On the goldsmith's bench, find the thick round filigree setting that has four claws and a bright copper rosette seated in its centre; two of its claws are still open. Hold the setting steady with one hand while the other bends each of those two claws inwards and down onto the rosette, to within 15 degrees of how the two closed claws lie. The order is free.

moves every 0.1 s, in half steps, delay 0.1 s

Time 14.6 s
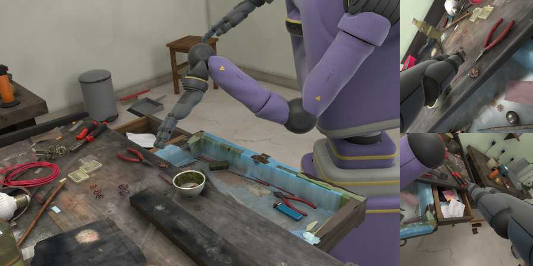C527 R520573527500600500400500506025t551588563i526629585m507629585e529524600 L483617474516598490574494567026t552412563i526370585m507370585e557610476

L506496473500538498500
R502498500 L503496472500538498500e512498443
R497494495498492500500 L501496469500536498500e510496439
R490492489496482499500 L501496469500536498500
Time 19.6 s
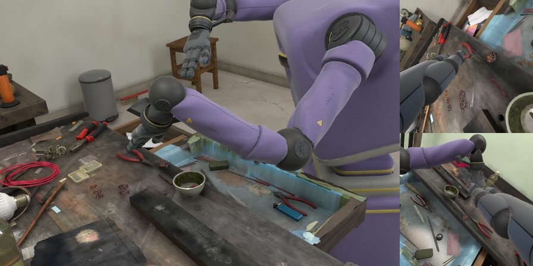C527 R497588505515598484451493413025t551588563i526629585m507629585e517564603 L464615438492598481560490421026t552412563i526370585m507370585e541608431

R503528503e481540502 L501498502e474528496
R504524501e484534500 Le478522497
R504518501e488528499 Le482516498
R504512501e492522500 Le488510499
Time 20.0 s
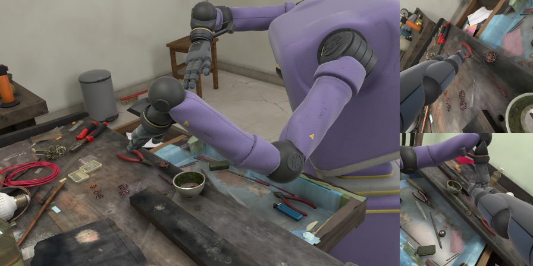C527 R497595505515598484452493413025t551588563i526629585m507629585e513572604 L464615438492598481560490420026t552412563i526370585m507370585e536614429

R504510501e494516501 L503500503
Re496510499 L501500502
R503500503
hold
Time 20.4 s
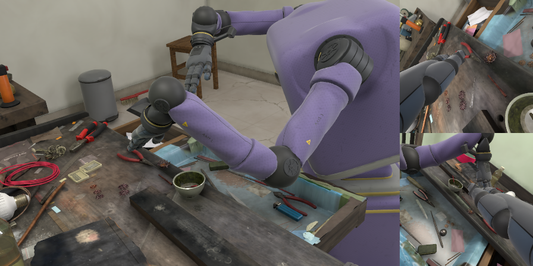C527 R497597504515598484452493413025t551588563i526629585m507629585e511575604 L464615438492598481560490420026t552412563i526370585m507370585e535616429

hold
hold
hold
Le501494494
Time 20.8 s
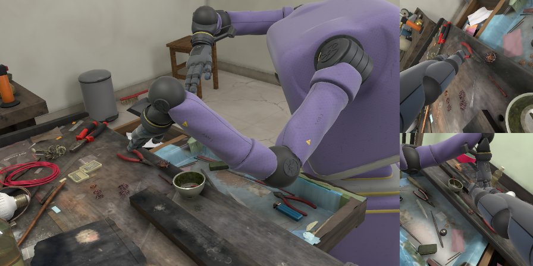C527 R497597505515598484452493413025t551588563i526629585m507629585e511575604 L464615438492598481560490421026t552412563i526370585m507370585e535616429

L501496502e511482478
Le519470463
Le521466462
Le521464464
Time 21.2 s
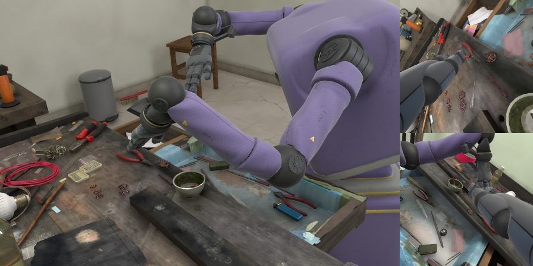C527 R497597505515598484452493413025t551588563i526629585m507629585e511575604 L464615439492598481560490421026t552412563i526370585m507370585e538613424

Le518462467
L502496500e517460471
Le514460475
Le513462479
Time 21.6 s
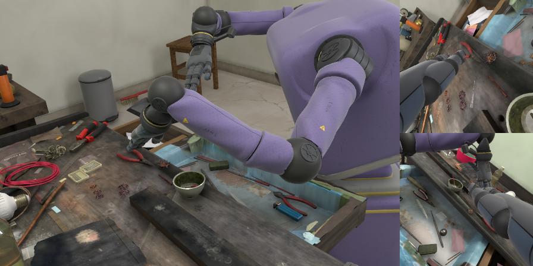C527 R497597505515598484452493413025t551588563i526629585m507629585e512575604 L464615438492598481560489421026t552412563i526370585m507370585e544602415

Le510464482
Le508464485
Le507466487
Le504470491
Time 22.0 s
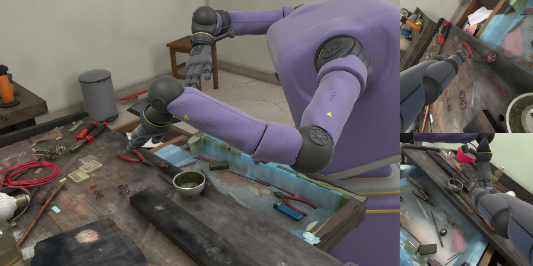C527 R497597505515598484452493413025t551588563i526629585m507629585e512575604 L464615438492598481560489421026t552412563i526370585m507370585e546596412

Le504470493
Le501470494
Le503472495
Le499476498
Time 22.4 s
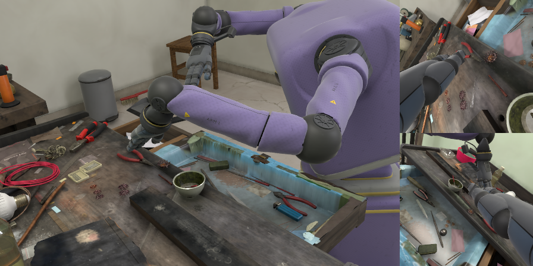C527 R497597505515598484452493413025t551588563i526629585m507629585e511575604 L464615438492598481560489421026t552412563i526370585m507370585e549587409

Le500478498
hold
hold
hold
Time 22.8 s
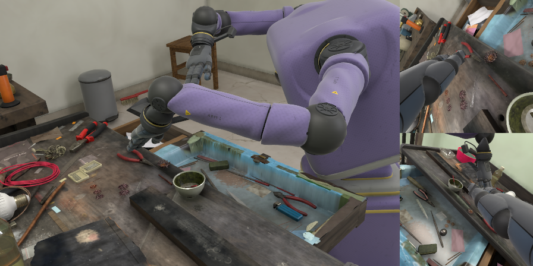C527 R497597505515598484452493413025t551588563i526629585m507629585e511575604 L464615438492598481560490421026t552412563i526370585m507370585e549584408

hold
R501502502 L503494503
R501512502e494518499 Le491510502
R501520502e490528500 L501494502e490518500
R500526502e486534499 Le488522499
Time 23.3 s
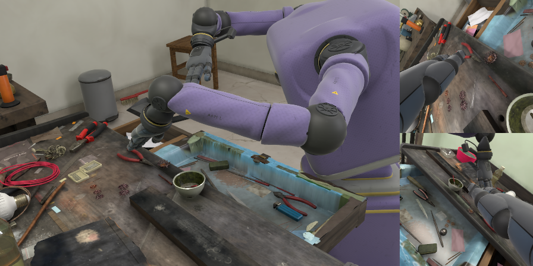C527 R497599505515598484452493413025t551588563i526629585m507629585e511576604 L465615438492598481560490421026t552412563i526370585m507370585e549584408

R500526502e485534501 Le488524499
R502532500e484540500 L504492501e486530499
R502534500e482544500 L504494501e484534498
R501536502e479546501 Le484534500
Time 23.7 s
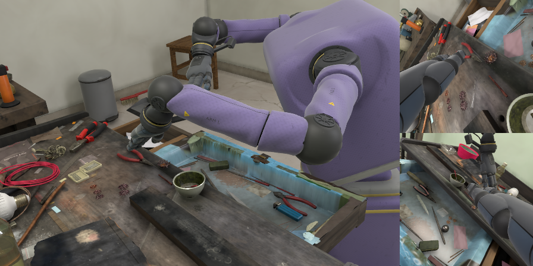C527 R497607505515598484452493413025t551588563i526629585m507629585e507586604 L464615438492598481560490421026t552412563i526370585m507370585e547591407

R503536503e479544501 Le482534500
R503534503e482542500 Le481534502
R504530501e482540500 L501496502e481532502
R504526501e484534498 Le483526502
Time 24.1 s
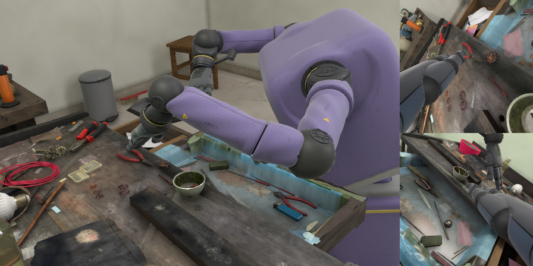C527 R497614505515598484452493413025t551588563i526629585m507629585e504593605 L464615438492598481560490421026t552412563i526370585m507370585e545597407

R504522501e488530499 Le483524502
R506512501e492520500 L502498500e487518503
R506508501e494514501 Le489512502
L501498502
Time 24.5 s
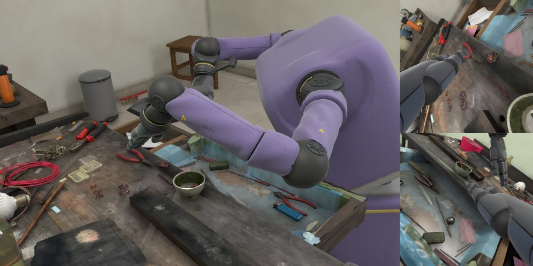C527 R497619505515598484452493413025t551588563i526629585m507629585e501598604 L464615438492598481560490420026t552412563i526370585m507370585e542601407

R501498502
hold
hold
hold
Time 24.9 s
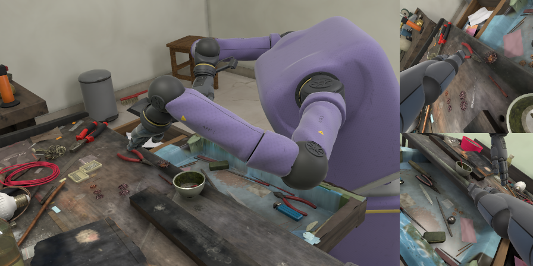C527 R497620505515598484452493413025t551588563i526629585m507629585e500598605 L465615438492598481560490421026t552412563i526370585m507370585e542602407

R485500484500502500500
R469500468500504498500e502488466 L500494500500502500500
R454502452499504496500e505466452 L500494500500502498500
R442500443499506494500e512456443 L500492502500502498500
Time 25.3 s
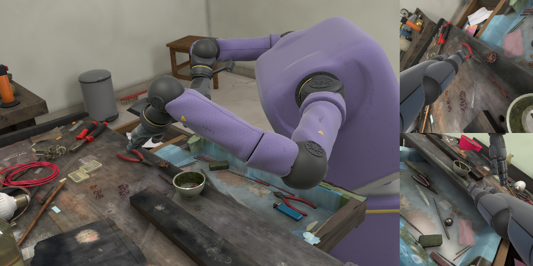C527 R494620501515598484450494413025t551588563i526629585m507629585e501597601 L464615438492598481559489420026t552412563i526370585m507370585e542602407

R437500438499506494500e517458428 L500494502499504498500
R438500440499506496500e521478421 L498496501
R451500455499506498500 L500496502500502498500
R470500472
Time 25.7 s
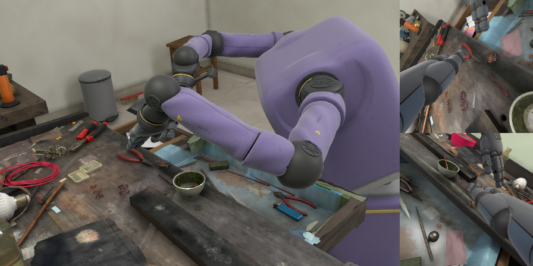C527 R481621488519597484447496415025t551588563i526629585m507629585e504589587 L464614438494598481557488419026t552412563i526370585m507370585e540601408

R486498489500502500500 L501496502
hold
R501496502
hold
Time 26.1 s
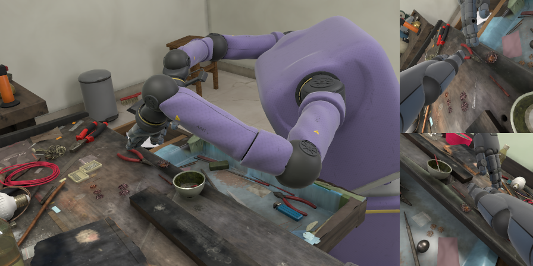C527 R477621484520597483446497416025t551588563i526629585m507629585e506589580 L463614438494598482557488419026t552412563i526370585m507370585e540601408

R504500501
R514508495
R524520487
R531536481
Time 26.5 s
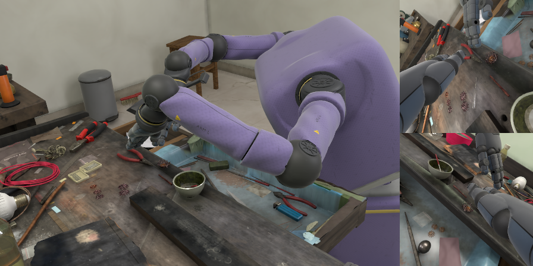C527 R479623482520597483445497416025t551588563i526629585m507629585e506590580 L463614438494598482557488419026t552412563i526370585m507370585e540601408

R533544481
R526538488
R514528495
R506518499
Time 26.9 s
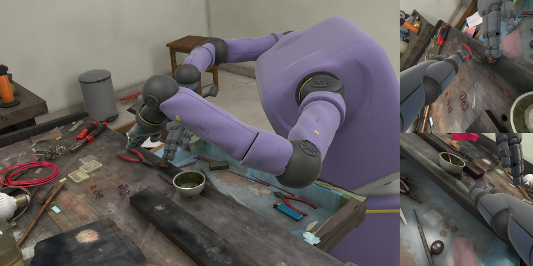C527 R483631479520597483445497416025t551588563i526629585m507629585e506593579 L463614438494598482557488419026t552412563i526370585m507370585e540601408

R502512500
R503510503500502498500
R505510503503502497500
R503508505502500499500
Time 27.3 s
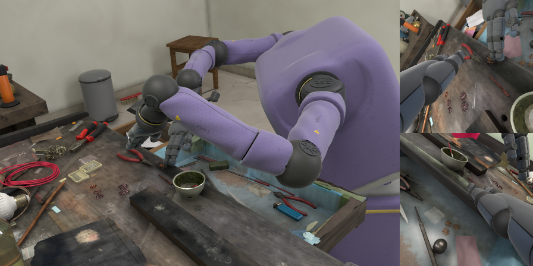C527 R484634479520596483445497417027t551588563i526631583m507631583e506595579 L463614438494598482557488419026t552412563i526370585m507370585e540601408

hold
hold
hold
R503508503505500497500m500498503
R505512503505500495500 L502498500498502500500
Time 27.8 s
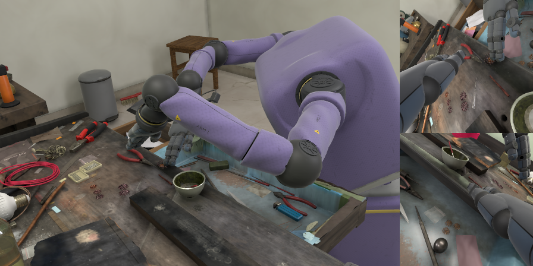C527 R484635479520597483445497416027t551588563i526632582m507632582e506595579 L463614438494598482557488419026t552412563i526370585m507370585e540601408

R505514503507500496500m500497504 L504500501
R505514505508500494500
R507516506 L503498503
R506520508508500494500 L503498503
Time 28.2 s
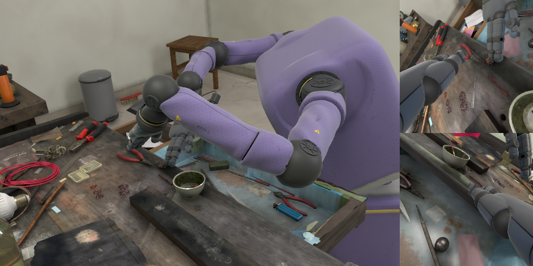C527 R484636479521596483445497416030t552588563i526634579m507634579e506596578 L464615438494598481556487418026t552412563i526370585m507370585e540601408

R505518505510500494500m500494508
R503514505 L502498500
Rm500492510
Rm500492511
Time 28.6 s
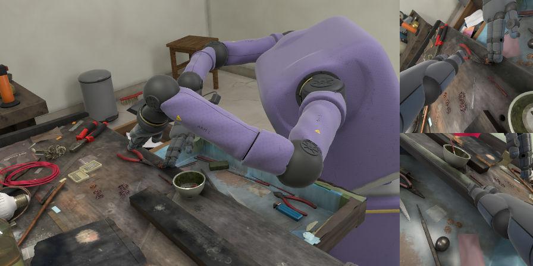C527 R484636479521596483445497416031t552588563i526635578m507635577e506596579 L464615439494598481556487418026t552412563i526370585m507370585e540602408

Rm500491512 L501498502
Rm500490513
R505516505m500489513 L504500501
R507520506512500493500m500489514 L513514499
R508524508513500491500m500488515 L523530497500500502500
R508530508515500489500m500487515 L532550497
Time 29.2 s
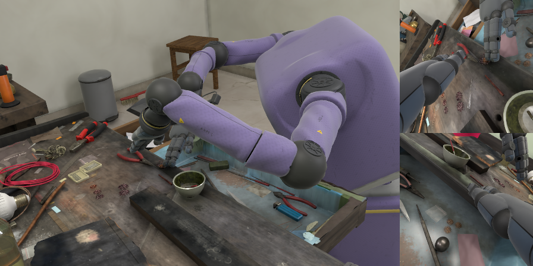C527 R484636479520596483445497416030t552588563i526635578m507635578e506596579 L466618438494598481556487418026t552412563i526370585m507370585e541602407

R508532508515500487500i500495507 L533562498500498500500
Ri500495507m500485518 L527552500
R506528508i500494509m500484519 L516534502
Rm500483520 L508516502
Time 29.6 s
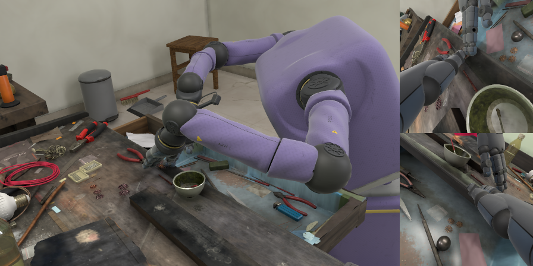C527 R485637479521596483445497416032t552588563i526636576m507636575e506597579 L472630438494598481557488419026t552412563i526370585m507370585e552603404

Ri500494509m500482521
Ri500494508m500480522
Ri500495508m500478524
R506528508
Ri500495508m500475525
Ri500496506
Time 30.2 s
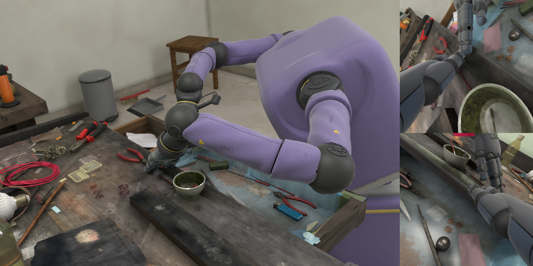C527 R484636479521596483445497416031t552588563i526635578m507635578e506596579 L472631438494598481557488419026t552412563i526370585m507370585e553603404

Rm500474525 L498498500
Rm500473525
Rm500472526
Rm500471526
Ri500496505m500470526
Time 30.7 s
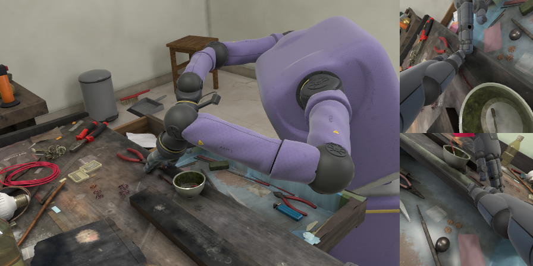C527 R484636479521596482445497416030t552588563i526634578m507634578e506596579 L472631438494598481557488419026t552412563i526370585m507370585e553603404

hold
Ri500496505m500469526
Rm500469525 L501498502
R508530508 L503498505
